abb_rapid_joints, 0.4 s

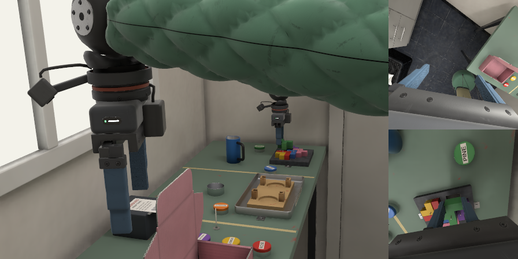R joints 23 102 -66 90 104 -48 4, 418 -909 67, 0 0 -100, -31 -95 0, 38. L joints 90 63 -83 102 -88 97 -141, 767 422 387, 0 0 -100, 0 -100 0, 110. Torso joints 830. Base. Camera 661 914 593, 6 -97 -25, -100 -5 -5
T_ROB_R: MoveAbsJ [23.2,101.6,-66.3,90.1,104.2,-48.0,3.8], vmax, fine, tool0;
T_ROB_R: g_MoveTo 38.2;
T_ROB_L: MoveAbsJ [90.3,62.8,-82.9,101.6,-88.5,97.0,-141.1], vmax, fine, tool0;
T_ROB_L: g_MoveTo 110.0;
Set_torso [829.7];
Set_base [0.0,0.0,0.0];

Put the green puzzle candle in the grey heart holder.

T_ROB_R: MoveAbsJ [22.7,100.4,-66.6,89.2,103.8,-47.2,3.4], vmax, fine, tool0;
T_ROB_R: g_MoveTo 28.5;
T_ROB_L: MoveAbsJ [90.3,62.8,-82.9,101.6,-88.5,96.9,-141.1], vmax, fine, tool0;
Set_base [0.1,0.0,0.0];
